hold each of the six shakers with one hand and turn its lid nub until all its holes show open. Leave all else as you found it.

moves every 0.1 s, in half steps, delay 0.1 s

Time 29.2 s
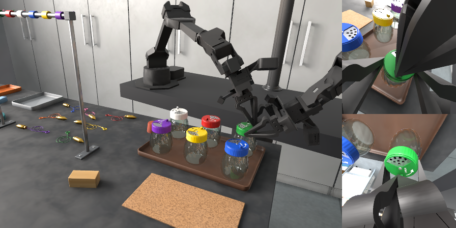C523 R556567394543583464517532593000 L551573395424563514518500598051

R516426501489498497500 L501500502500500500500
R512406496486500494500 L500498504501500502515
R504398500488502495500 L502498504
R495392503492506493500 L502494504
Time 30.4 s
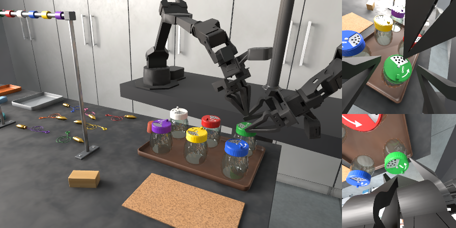C523 R547561397541586470570491571000 L550567395424563514517498599066

R373428504538588469500 L411452502
R354436503539588470500 L382468504
R341440503540588472500 L358478505
R336444503540588472500 L338480507496502505500
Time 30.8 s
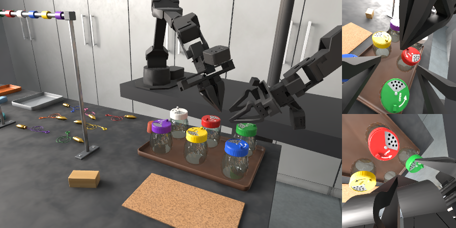C523 R527559397540588474591466524000 L535562396423563514516498599066

R344462504541590474500 L330480509
R359480503541590478500 L334484511496502505500
R378484501537586480500 L354486510
R401486501535576484500 L375488508
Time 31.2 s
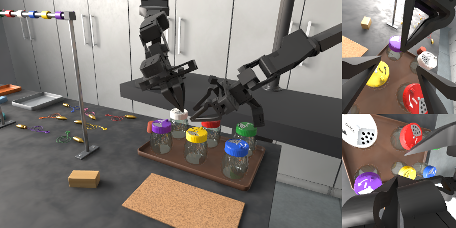C523 R504560398538589477584456468000 L510562396423562513515498599066

R425488499525560487500 L407490504
R448490496516542492500 L433488502497502506500
R469490494507524496500 L460486501
hold
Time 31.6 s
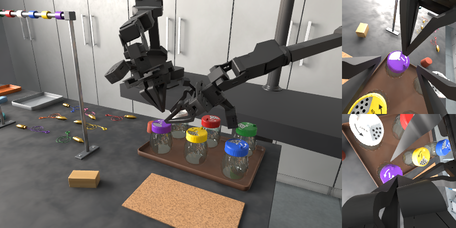C523 R494561399537590479568458440000 L499563396423562513516500599066

hold
hold
R500490496497502499500 L481486508
R506494499 L472500511
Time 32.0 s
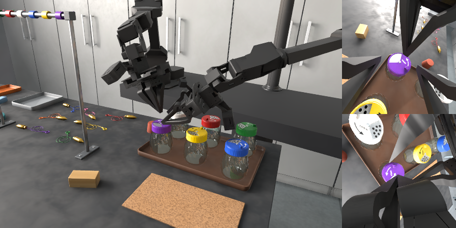C523 R494561399537590479567458439000 L498564396423562513516500599066

R512496501499502498500 L468512512
R520498503 L470520511
R524498503 L477514508
R526500502499502498500 L482506505500502504492
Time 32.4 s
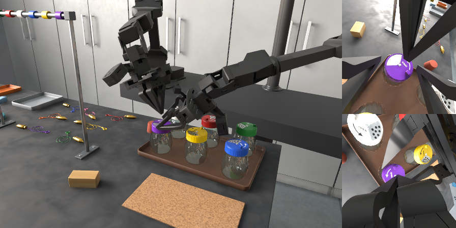C523 R495563399537591479567459438000 L494570398423562513517500599066

R525500500
R522500499499502498500 L489482501499500507478
R520498499498502496500
R517498498
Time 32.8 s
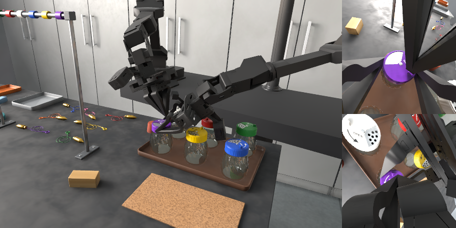C523 R498564399537590480566459437000 L494572398423562513517500599051

hold
L492476502500500504500
L492476502500500504490
hold
R506496499
